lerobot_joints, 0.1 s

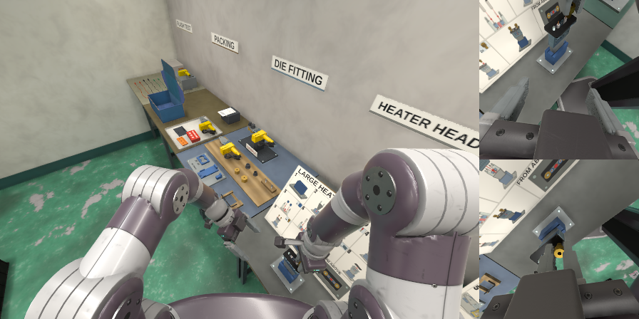R joints 1 -1 25 144 4 10 82, 247 -188 165, 2 1 -100, -100 -6 -2, 16. L joints -14 5 65 83 57 54 -147, 317 -32 151, -29 -63 -72, -91 42 0, 94. Torso joints 736. Base. Camera 24 1 817, 73 1 -69, 1 -100 0
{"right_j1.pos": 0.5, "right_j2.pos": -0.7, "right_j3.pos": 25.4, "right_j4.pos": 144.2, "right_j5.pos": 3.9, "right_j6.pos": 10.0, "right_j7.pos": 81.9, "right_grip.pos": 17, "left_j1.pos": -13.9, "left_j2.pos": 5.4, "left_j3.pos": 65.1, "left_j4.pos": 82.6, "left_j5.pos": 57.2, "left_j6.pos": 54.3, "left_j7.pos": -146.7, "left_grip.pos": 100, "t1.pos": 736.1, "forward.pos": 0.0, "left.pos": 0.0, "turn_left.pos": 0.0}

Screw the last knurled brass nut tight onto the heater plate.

{"right_j1.pos": 0.6, "right_j2.pos": -0.7, "right_j3.pos": 25.2, "right_j4.pos": 144.3, "right_j5.pos": 3.9, "right_j6.pos": 10.1, "right_j7.pos": 83.4, "right_grip.pos": 0, "left_j1.pos": -14.0, "left_j2.pos": 5.4, "left_j3.pos": 65.1, "left_j4.pos": 82.6, "left_j5.pos": 57.2, "left_j6.pos": 54.3, "left_j7.pos": -146.7, "left_grip.pos": 100, "t1.pos": 736.1, "forward.pos": 0.0, "left.pos": 0.1, "turn_left.pos": 0.0}
